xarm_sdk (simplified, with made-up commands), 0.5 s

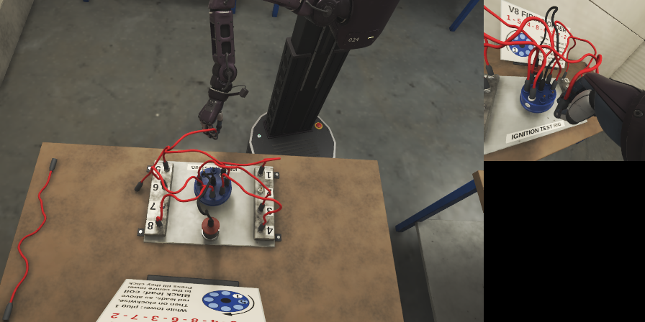R 310 -542 1041, 34 11 -93, 59 -80 12, 10, tips 9 27 104, 18 48 107, 3 50 109, -8 33 55, -18 33 50. Base. Camera 894 -685 2069, -41 18 -90, 23 97 8
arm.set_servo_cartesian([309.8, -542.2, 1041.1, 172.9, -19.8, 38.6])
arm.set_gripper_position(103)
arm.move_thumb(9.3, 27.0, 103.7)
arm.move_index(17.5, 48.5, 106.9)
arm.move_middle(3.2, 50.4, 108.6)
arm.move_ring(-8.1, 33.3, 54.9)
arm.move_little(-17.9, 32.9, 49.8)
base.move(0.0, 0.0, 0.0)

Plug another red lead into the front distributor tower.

arm.set_servo_cartesian([386.1, -562.9, 1001.8, 173.0, -19.9, 36.1])
arm.set_gripper_position(0)
arm.move_thumb(12.2, 54.7, 93.8)
arm.move_index(17.1, 42.1, 104.9)
arm.move_middle(3.8, 37.9, 103.1)
arm.move_little(-18.0, 33.0, 49.2)
base.move(-0.1, 0.1, 0.0)
